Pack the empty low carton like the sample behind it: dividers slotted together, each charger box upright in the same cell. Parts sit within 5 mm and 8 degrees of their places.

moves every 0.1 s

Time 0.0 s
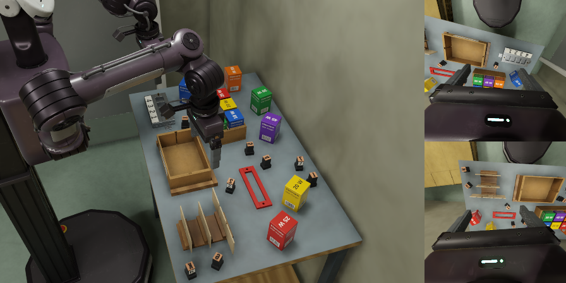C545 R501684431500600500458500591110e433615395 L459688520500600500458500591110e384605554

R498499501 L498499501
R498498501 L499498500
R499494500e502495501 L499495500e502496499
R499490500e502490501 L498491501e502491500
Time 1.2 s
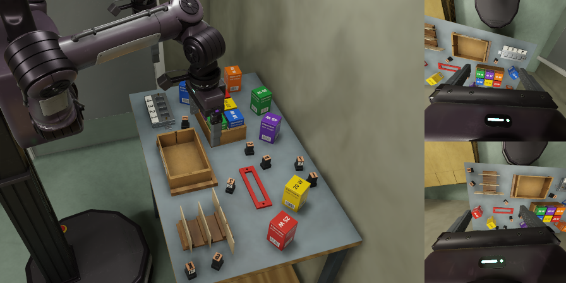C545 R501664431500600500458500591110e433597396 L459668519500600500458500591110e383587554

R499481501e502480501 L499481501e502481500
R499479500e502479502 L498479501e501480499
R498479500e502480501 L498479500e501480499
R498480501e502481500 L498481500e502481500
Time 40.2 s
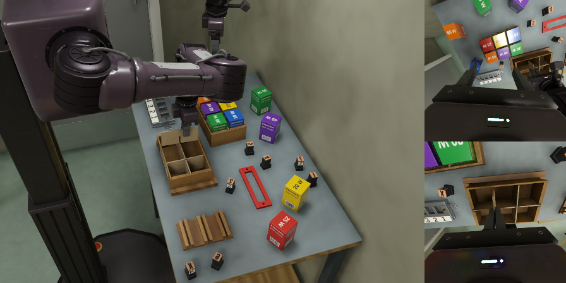C545 R484733496494600498529500404002e510632434 L509685546500600499493499400080e446586574

R499508499
R501505499
R502503499
R500505499501500498500
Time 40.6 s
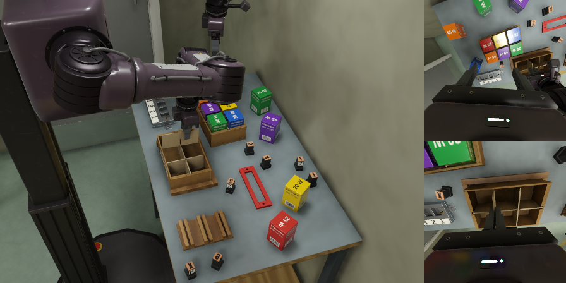C545 R485736496494600498529500404002e509633435 L509685546500600499493499400080e446586574

R499508499501500497500
R498511498501500496500
R497514498501500496500
R498516499
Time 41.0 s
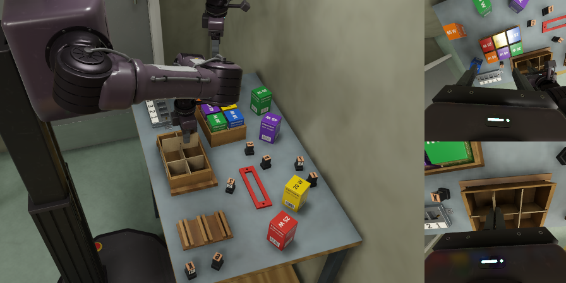C545 R484741496499600499529500404002e508636436 L509685546500600499493499400080e446586574

R499517499501500499500
R499516499
R499514498
R499511498
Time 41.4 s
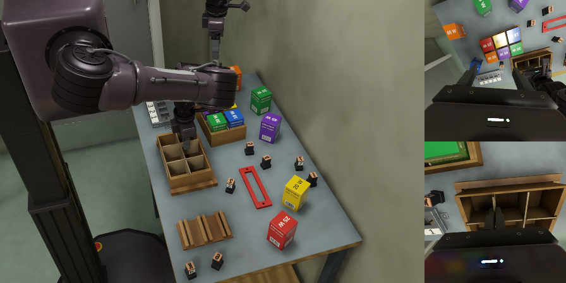C545 R484748496500600500529500404002e506640436 L509685546500600499493499400080e446586574

R499506499
R500502499
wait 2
R499500499500500500520
hold
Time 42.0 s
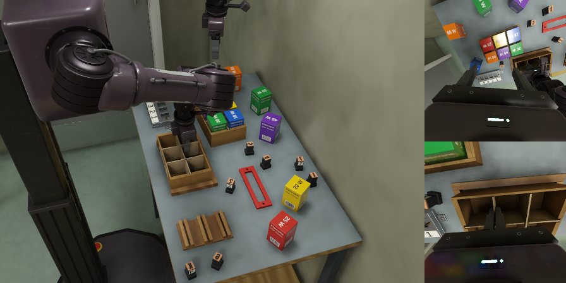C545 R484750496500600500529500404002e505641437 L509685546500600499493499400080e446586574

hold
hold
hold
hold
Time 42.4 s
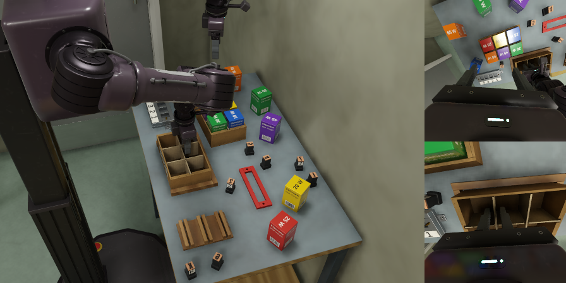C545 R484751496500600500529500404022e505641437 L509685546500600499493499400080e446586574

R499498499
R499492498
R500484498
R500470499
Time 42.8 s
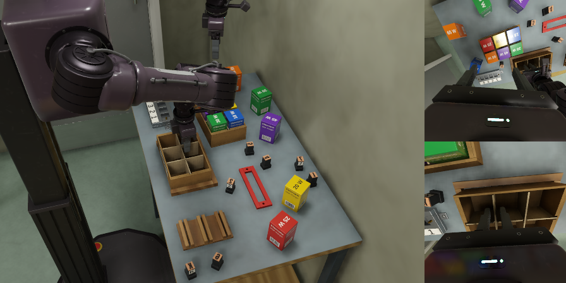C545 R484747496500600500529500404022e506639436 L509685546500600499493499400080e446586574

R500456498500499500540
R504450492500499500540e516471490
R511451485500498500540
R521464474500496500540
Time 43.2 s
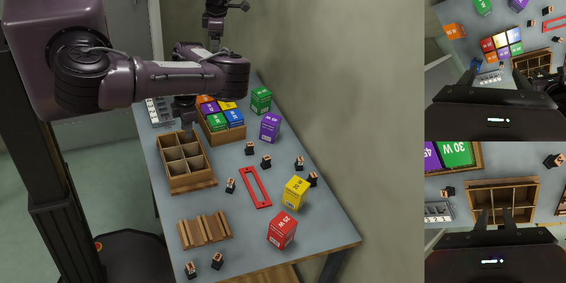C545 R486729494500600500531500405032e513628431 L509685546500600499493499400080e446586574

R530480463500494500540
R536491455500493500526
R539497452500492500500
R540500452499492500500
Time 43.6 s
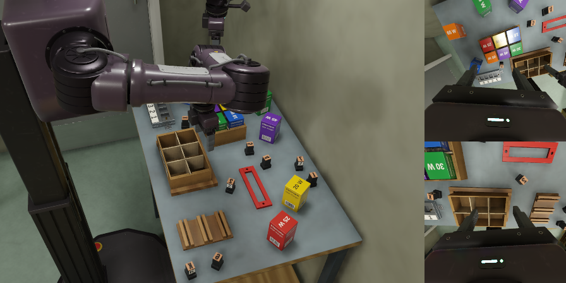C545 R502721475500600501541501409080e520620410 L509685546500600499493499400080e446586574

R539500452499492500500
R539499453500492500500e500484457
R539500452500492500500
R540499452500492500500
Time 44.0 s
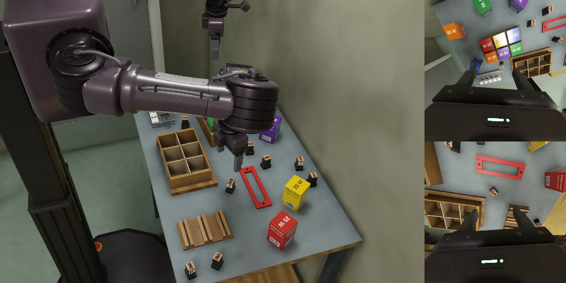C545 R520721454500600500552500415080e520614390 L509685546500600499493499400080e446587574

R540499452500492500500
R540500452500492500500
R539500452500492500500
R539499453500492500500e493492481
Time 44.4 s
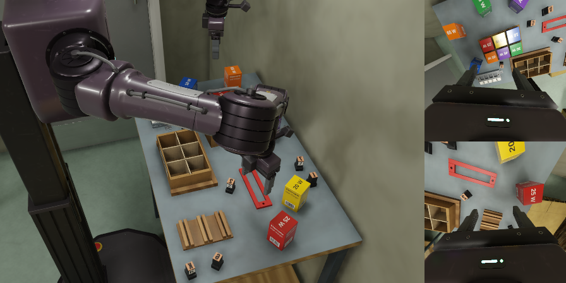C545 R536722436500600500561500421080e516611375 L509685546500600499493499400080e446586574

R538499455500493500500
R533500462500494499500
R525504470499495499500
R515514481499496500500e501514502 Le503499498
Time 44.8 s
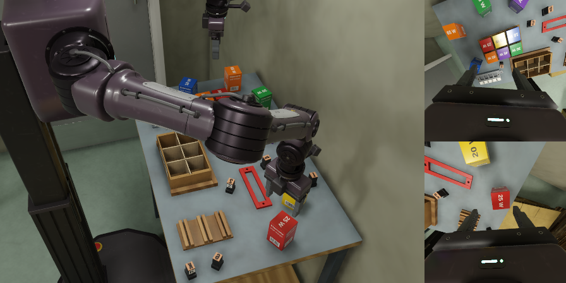C545 R554722416500600500569500428080e514609370 L509685545500600499493499400080e446586574

R505525492
R500525498
R500518500
R499509500
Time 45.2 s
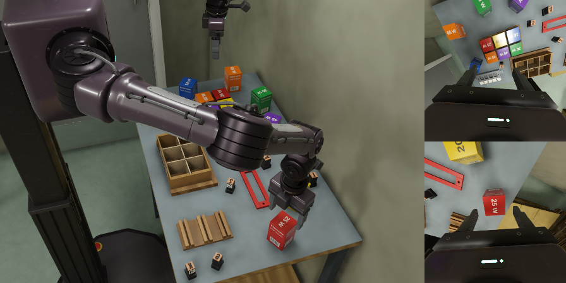C545 R556732414499600500571500429080e514616372 L509685546500600499493499400080e446586574

hold
hold
hold
hold
R498499500
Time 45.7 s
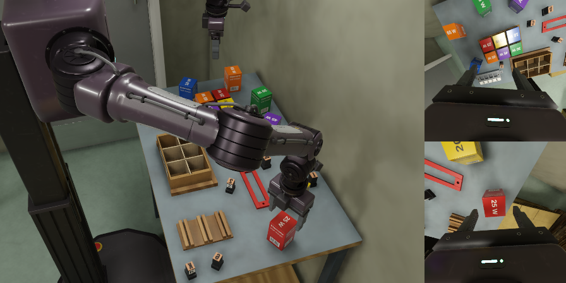C545 R556733414500600500570500429080e514616373 L509685546500600499493499400080e446586574

R498499501
hold
R498499500
hold
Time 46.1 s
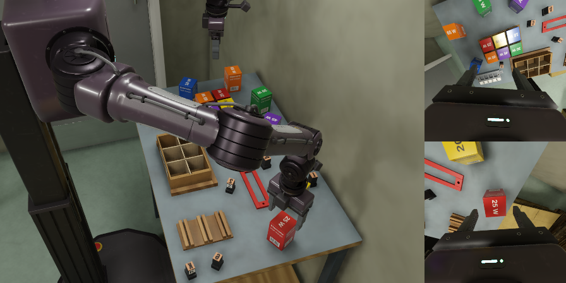C545 R555733414500600500570500429080e514616373 L509685546500600499493499400080e446586574

hold
R499502500
R499507501
R499514501
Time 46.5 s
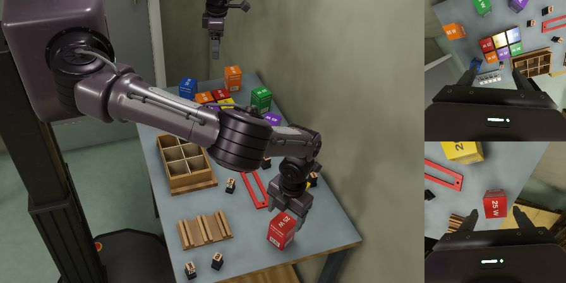C545 R555735415500600500571500429080e515617373 L509685545500600499493499400080e446586574

R499518500501500499500
R498515500
R499509500500500499474
R499505500
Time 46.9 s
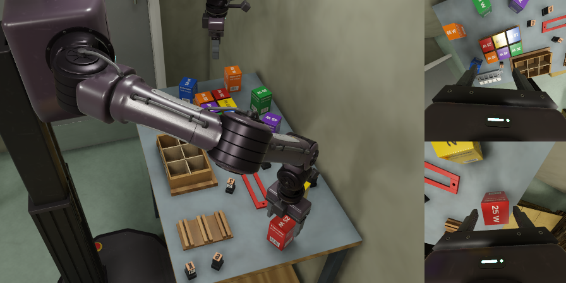C545 R555742415500600500570500429080e515621375 L509685545500600499493499400080e446586574

R499502499
hold
R499500500
R499500500
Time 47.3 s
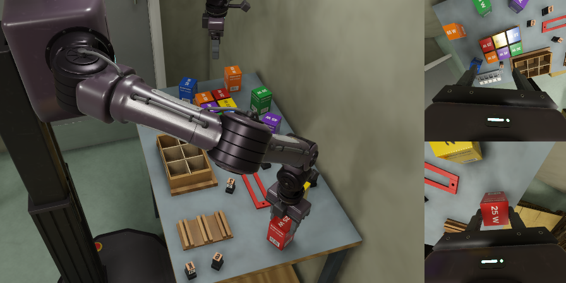C545 R555742415501600500570500429055e515621375 L509685546500600499493499400080e446586574

hold
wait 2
R499493500
R499485500
R499469499500500500500
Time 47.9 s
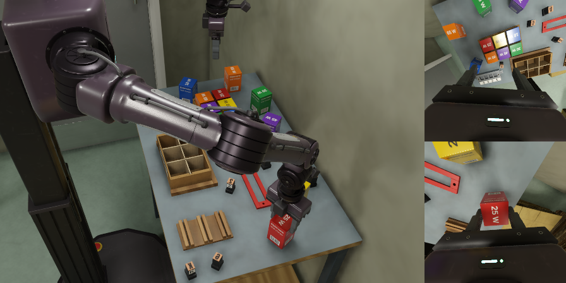C545 R555739415501600500570500429055e515620374 L510685546500600499493499400080e446586574

R497455500
R494448503500498500500
R488450508500495500500
R476463516500490500500
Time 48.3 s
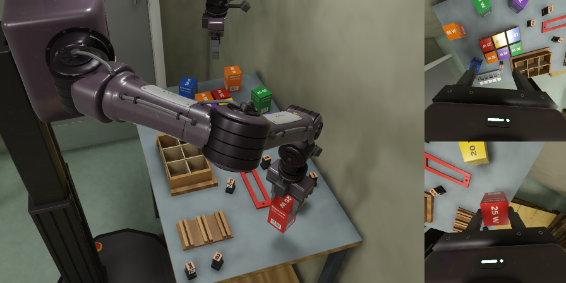C545 R553719416501600501573500432055e512609367 L509685545500600499493499400080e446586574

R464477525500486501500e501485503
R455489532499482501500e505490509
R451496535499480500500
R449500535500480500500
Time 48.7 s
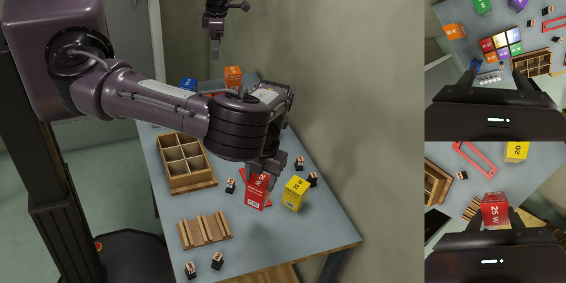C545 R535712429500600500588500453055e513605369 L509685546500600499493499400080e446586574

R449499536500480500500
R449499536500480501500
R449499535500480501500
R449500535500480500500e512503543
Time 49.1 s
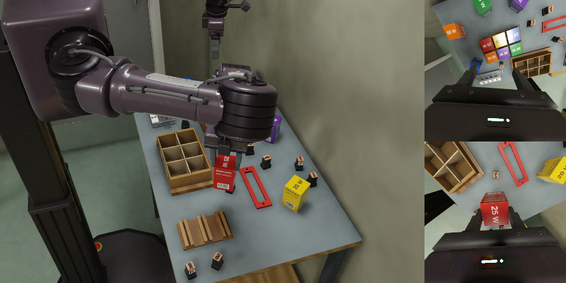C545 R512712445500600500598500483055e518607381 L509685546500600499493499400080e446586574

R450500535500480500500e510503548
R450499535500479500500e507505552
R451498534500480500500e503505553
R456499530501483501500
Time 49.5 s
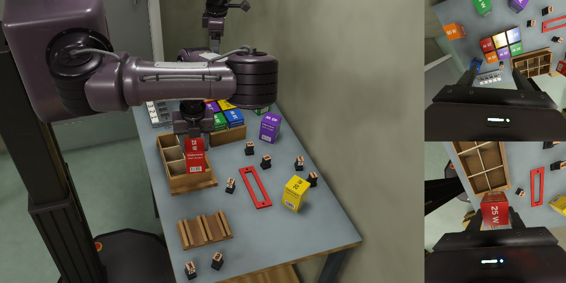C545 R490712461501600500599499514055e521608404 L509685546500600499493499400080e446586574

R463500524500485501500
R476499515500490500500
R488500507501496500500
R496508501501499500500
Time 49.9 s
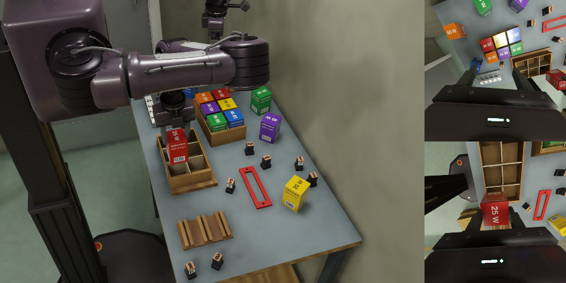C545 R479713469500600500596500529055e519610417 L509685546500600499493499400080e446586574

R499515499
R500517499
R499515499
R499509499
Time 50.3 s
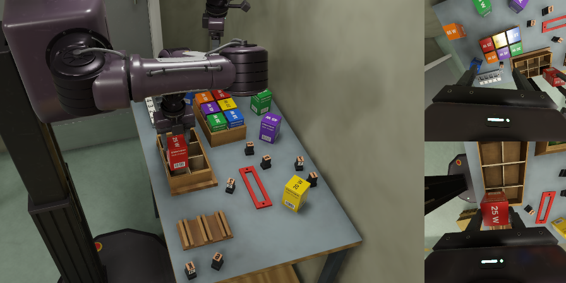C545 R479720469500600500596500529055e519615419 L509685546500600499493499400080e446586574

hold
hold
hold
hold
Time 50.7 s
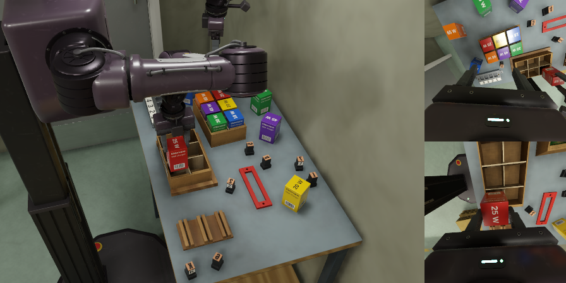C545 R479721469500600500596500529055e519616419 L509685546500600499493499400080e446586574

hold
R500499498
hold
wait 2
R499503499500499500500
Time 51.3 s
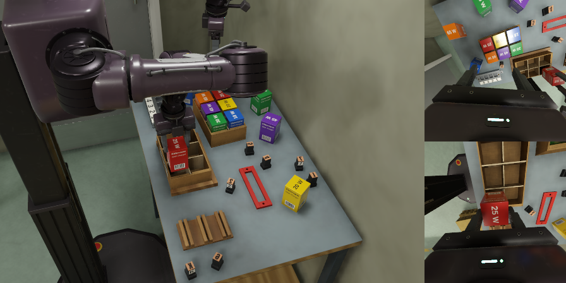C545 R479721469500600500596500529055e519615418 L509685546500600499493499400080e446586574

R500508499
R500517499
R499525500
R499530499
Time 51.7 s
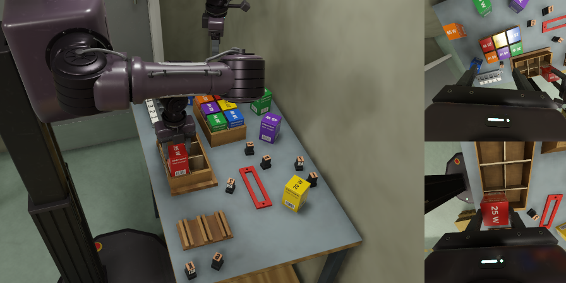C545 R479730469500600500595500530055e518620420 L509685546500600499493499400080e446586574

R499530499
R499525499
R499518499
R499511499
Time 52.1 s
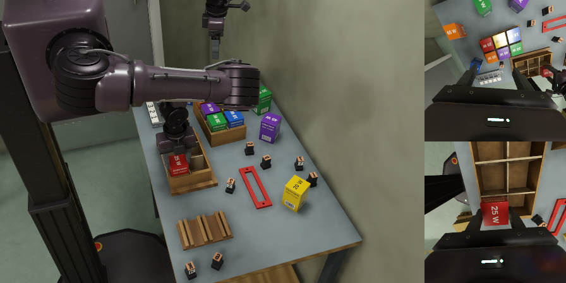C545 R479740469500600500595500530055e517627421 L509685546500600499493499400080e446586574

R499505498
hold
hold
R499499499
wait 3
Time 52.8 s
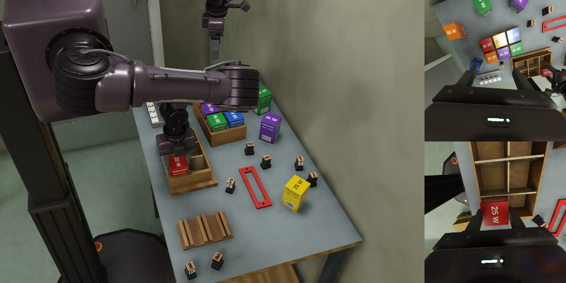C545 R479741469500600500595500530055e516628421 L509685546500600499493499400080e446586574

R499500499500500500512
hold
hold
hold
hold
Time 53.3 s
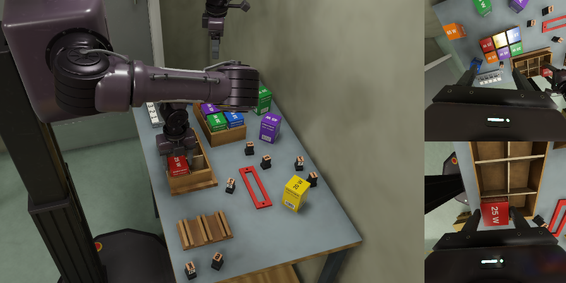C545 R479741469500600500595500530067e516628421 L509685546500600499493499400080e446586574

R500499499
R500497499 L500499500501499500500
R500491498 L501499503
R501481498 L504499511500498499500
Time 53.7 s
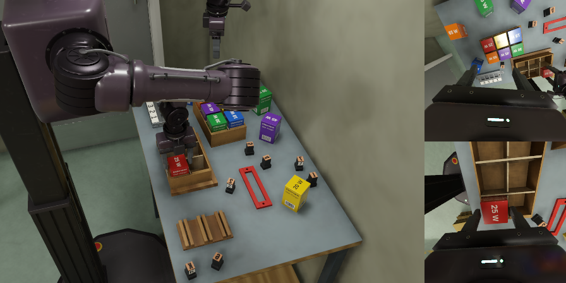C545 R479738469500600500595500530067e517627421 L510685547501600500495500400080e446586573

R506465497500502500500 L509500526500495497500e495513507
R515458495500505500513 L515507540500492496500e495519509
R530465492500510500500 L519522551500490496500e501525507
R545478488500514500500 L522536556501489495500e509530503
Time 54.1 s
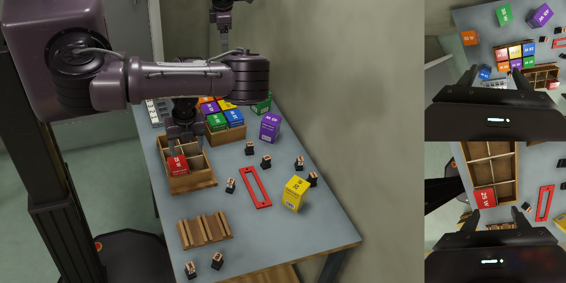C545 R489723467500600500598500519078e520616413 L517691567506600500508499400080e444594577

R555490485500517500500 L523546557501489495500e513534500
R560497483500519501500 L521551554501489495500
R560499483500519500500 L517553546502491496500
R559500484500519500500 L512553535502493496500
